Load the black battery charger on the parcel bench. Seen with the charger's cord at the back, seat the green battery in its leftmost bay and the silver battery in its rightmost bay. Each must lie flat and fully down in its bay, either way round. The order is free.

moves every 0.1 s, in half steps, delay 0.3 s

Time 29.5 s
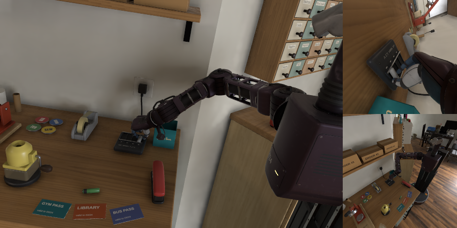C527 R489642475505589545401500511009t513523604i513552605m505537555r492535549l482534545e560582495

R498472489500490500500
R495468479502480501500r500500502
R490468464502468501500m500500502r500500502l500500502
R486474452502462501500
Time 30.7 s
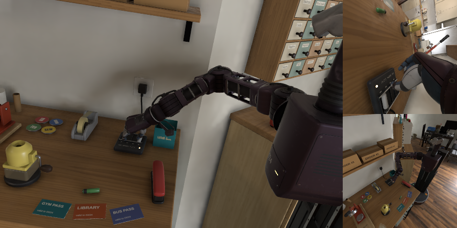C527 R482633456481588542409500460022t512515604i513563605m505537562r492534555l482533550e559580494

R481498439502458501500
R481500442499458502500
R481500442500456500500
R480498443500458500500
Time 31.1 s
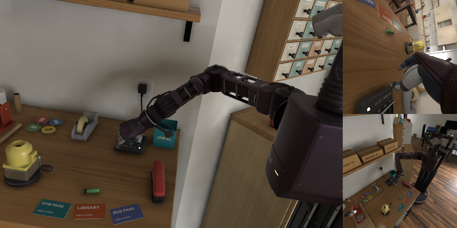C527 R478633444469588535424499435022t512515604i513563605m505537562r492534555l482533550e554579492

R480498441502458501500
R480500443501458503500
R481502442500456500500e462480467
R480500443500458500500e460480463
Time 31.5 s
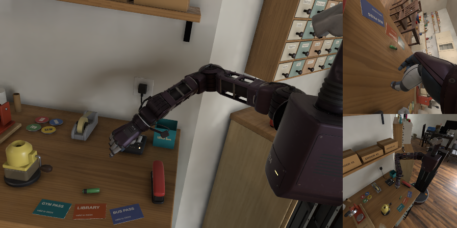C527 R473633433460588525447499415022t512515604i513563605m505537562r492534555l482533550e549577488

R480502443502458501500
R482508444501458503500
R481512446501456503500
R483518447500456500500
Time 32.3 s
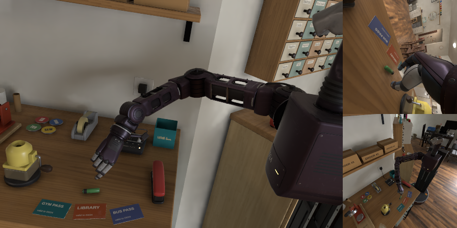C527 R465636410452588498503500400022t512515604i513563605m505537562r492534555l482533550e534579474

R498510492502488501500
R501502496
hold
R503498499500500500500
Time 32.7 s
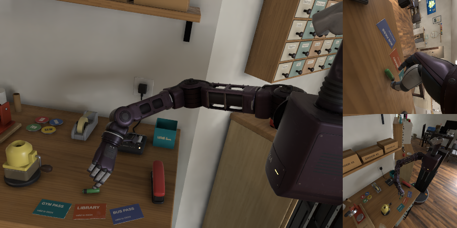C527 R463641406453587488524500403022t512515604i513563605m505537562r492534555l482533550e531587467

hold
hold
R497514493t500505500i500495500
R491528489
R489534488t500505500i500495500
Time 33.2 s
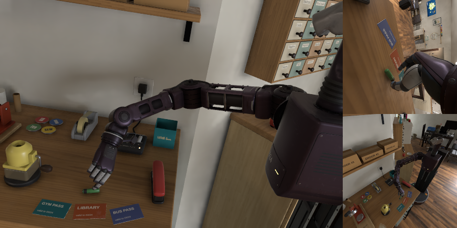C527 R463641406452587488525500403022t512515604i513563605m505537562r492534555l482533550e531587466

R492526490t500504500i500495500
R499518494t500504500i500495500
R501510498t500504500i500495500
Rt500504500i500495500
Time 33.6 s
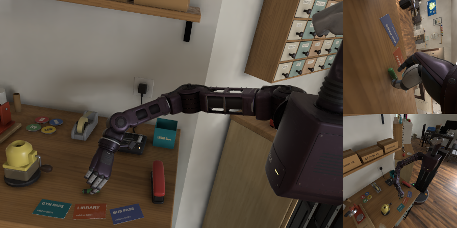C527 R461646404453587488525500403015t512520604i513558605m505537562r492534555l482533550e530590463

R502502497t500504500i500495500
Rt500504500i501495500
Rt500504500i501494500
Rt500501500i500497500
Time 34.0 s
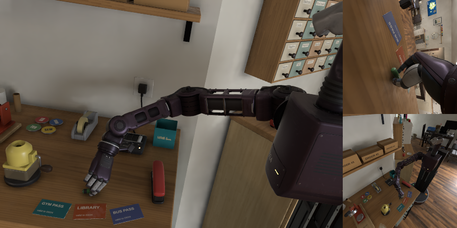C527 R461648404452587488525500403008t513524604i513552605m505537562r492534555l482533550e530592462

Rt501505499i501494498m500500499l500500499
Rt501510497i502490496m500500497r500500498l500500498
Rt501512496i502488495l501500498
Rt501512496m500500497r500500497l501500498
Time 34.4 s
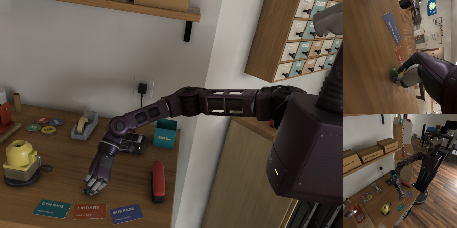C527 R461648404452587488525500403005t513526605i513550606m505537562r492534555l482533550e530592462

Rt501513496i502487495m500500497l501500498
Rr500500498
R501496498m500500497r500500498l500500498
R501488498
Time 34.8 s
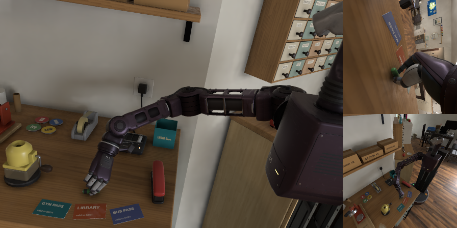C527 R461648404452587488525500403003t513527604i513549605m505537559r492534553l483533548e530592462

R501476498500504500500t501511497i502489496m500500498r500500498l500500498
R503464499500514500500t500507498i501493498m500500498r500500498e500466522
R504454505500526500500t500506498i501494498r500501499l500501499
R505450513500534500500i501493498
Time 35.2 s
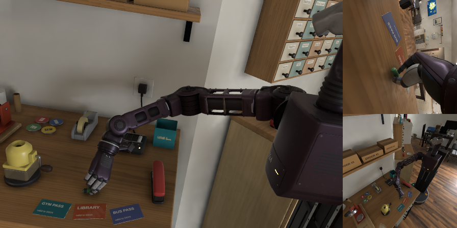C527 R461647404453587488525500403003t513527604i513549605m505537556r492533551l482533546e530592462

R507452529500540500500t501508498i501491498l500501500
R510466543500542500500t501507498i501493498m500500501r499501500
R512480554500542500500t501508498i501492497
R511492558500542500500t501509498i502491497m500501500r500501499
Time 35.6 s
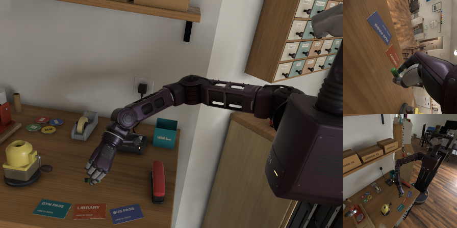C527 R462638407451587497506500400004t512527604i513549606m505537554r492534549l482534544e531583467

R511496558500542500500t501511497i502490496m500500499l500501499e523462530
R511498558500544500500t501512497i502489496m500500498r500501498
R511500558500544500500t502513496i502487495l500501499
R510500560500544500500t501511497i501489497l500500499
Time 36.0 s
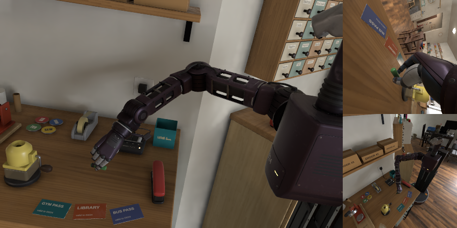C527 R463635418452587511477500403004t513527604i514549606m505538555r492535549l482534545e535573475

R511498563500544500500t501507498i501493498
R512498561500544500500t501506498i501494498m500500501r500500501l501499501
R510498560500542500500m500500502
R510498560500542500500r500500502
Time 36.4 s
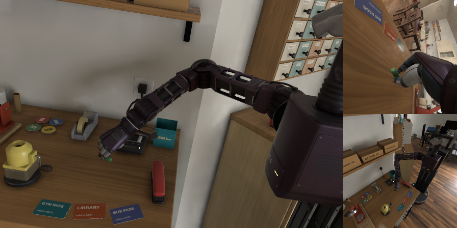C527 R466635431458587525450500414003t513527605i513549606m506537553r492536547l482535543e540572481

R509498562500542500500m500500502l500500501
R510498560502542501500
R510500560503544499500
R509500559500542500500e510500507
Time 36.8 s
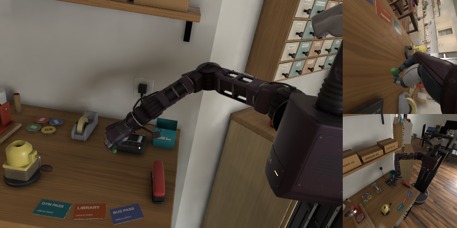C527 R468635444467587536427500432004t513527604i514549606m506537555r492535549l482534544e546575486

R509498562500542500500
R509498562502542501500
R510502560503542499500
R509504562500544500500
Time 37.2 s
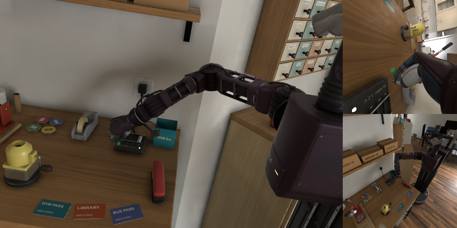C527 R470635457479587544410500456004t513527604i514549606m506537556r492536549l482534545e549577489

R508508556500544500500
R507514546500542500500
R505516532503536499500i500493498
R504518519502526501500
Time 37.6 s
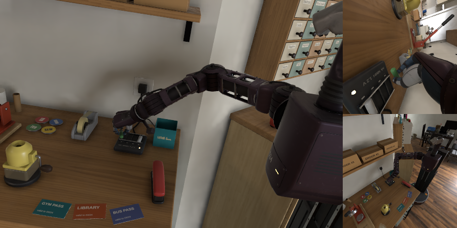C527 R472636470493587548401500485004t513527604i514549606m506537556r492536549l482534545e551577490

R502514508502516501500
R503506502500508500500
hold
hold
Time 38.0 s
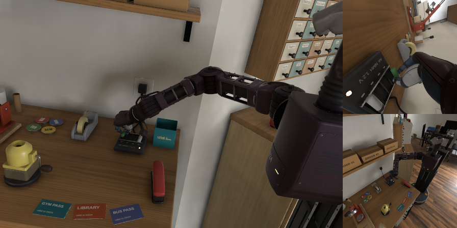C527 R473639476504587549400500507004t513527604i513549606m506537556r492536549l482534545e549580488

hold
R499502497500496500500
R499504497500494500500
R501508498
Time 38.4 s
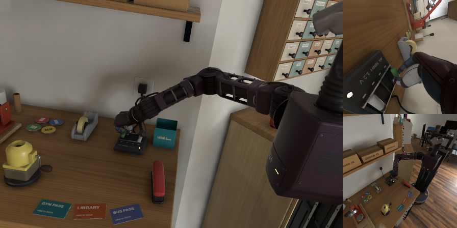C527 R473640477505587549400500510004t513527604i513549606m506537556r492536549l482534545e549580488

R503510499
hold
R501502498
hold
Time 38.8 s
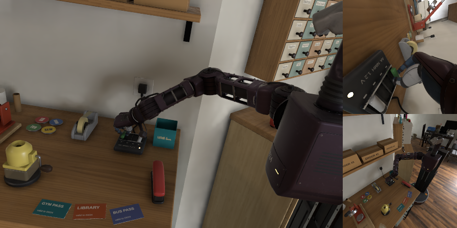C527 R473641476504587549400500507004t513527604i513549606m506537556r492536549l482534545e549581488

hold
Rt501503499i501497499
R501498496t500501500i500501500
Rt500498500i500502500
Rt500496500i499504500
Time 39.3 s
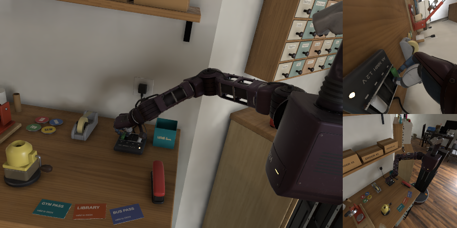C527 R473642477504587549400500507004t513527604i513549606m506537556r492536549l482534545e549581488

Rt500489500i499512499m500500501r500500501l500500501
R501494498t500489500i500513499m500500502r500498503l500499503
R502476497t500493500i500509500
R504454493m500500504r500499503l500499503
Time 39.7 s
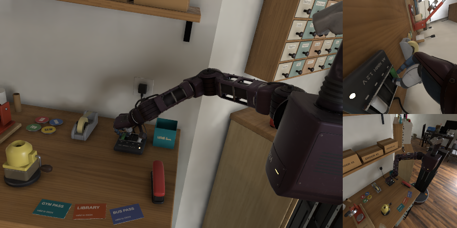C527 R473642476504587549400500507008t513524604i513552606m506537556r492536549l482534545e549581488

R513430480500494500500m500499504r500499502l501499502
R522414467500486500500m500499504r500500502l501500502
R531408454500478500500r500500502
R537414445500474500500l500500501e522460517
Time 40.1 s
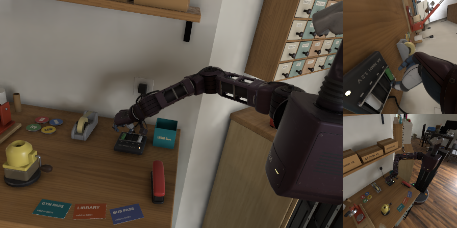C527 R473636476503587549400500507023t513515604i513564606m506537559r492534553l482533548e550580488

R535432449501476498500e514460512
R529450457501482498500
R517474475
hold
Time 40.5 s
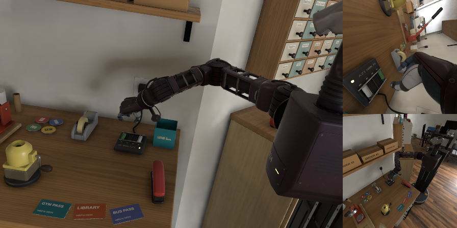C527 R479619467496587549400500492022t513515604i513563606m506536562r492534555l482533550e554573492

hold
hold
hold
hold
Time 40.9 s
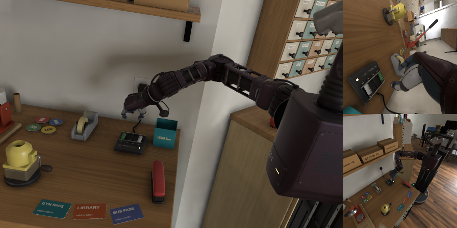C527 R482614463493587549401500486022t513515604i513563606m506536562r492534555l482533550e555569493

hold
hold
hold
hold
hold
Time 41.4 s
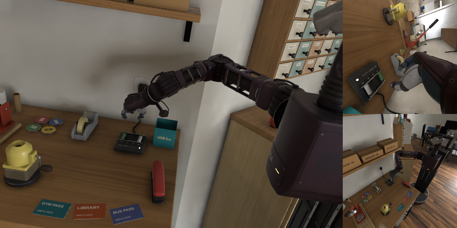C527 R482614463494587549401500486022t513515604i513563606m506536562r492534555l482533550e555569493

hold
hold
hold
hold
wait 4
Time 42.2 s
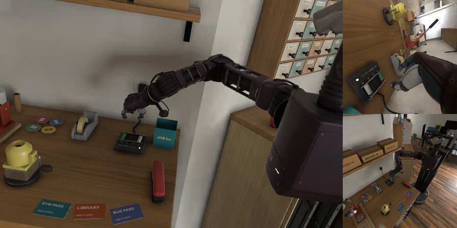C527 R482614463494587549401501486022t513515604i513563606m506536562r492534555l482533550e555569493

hold
hold
hold
hold
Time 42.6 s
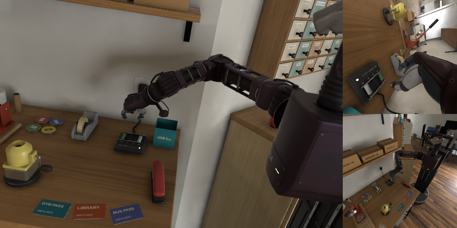C527 R482614463494587549401501486022t513515604i513563606m506536562r492534555l482533550e555569493

done
